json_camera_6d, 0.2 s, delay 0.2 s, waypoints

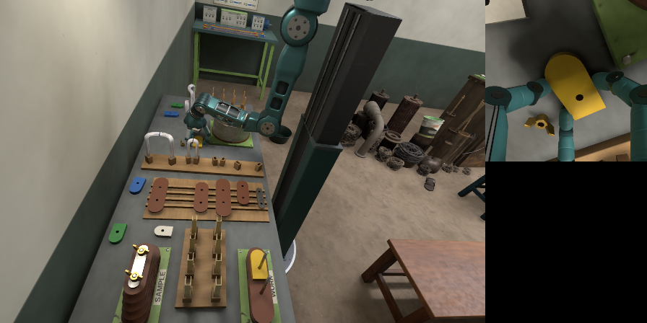R -225 -96 1128, -16 75 64, 55 60 -58, 48, tips 0 -28 152, 36 21 153, -24 14 152. Base. Camera 699, 16 -75 -64
{"arm": {"position": [-0.225, -0.096, 1.128], "rotation": [0.818, -0.263, 0.512, 0.554, 0.601, -0.576], "gripper": 0.048, "thumb": [0.000, -0.028, 0.152], "index": [0.036, 0.021, 0.153], "middle": [-0.024, 0.014, 0.152]}, "base": [0.000, 0.000, 0.000]}

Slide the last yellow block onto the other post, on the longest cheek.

{"arm": {"position": [-0.229, -0.119, 1.093], "rotation": [0.842, -0.141, 0.521, 0.497, 0.579, -0.647], "gripper": 0.034, "thumb": [0.000, -0.026, 0.152], "index": [0.030, 0.017, 0.152], "middle": [-0.023, 0.013, 0.152]}, "base": [0.000, 0.000, 0.000]}
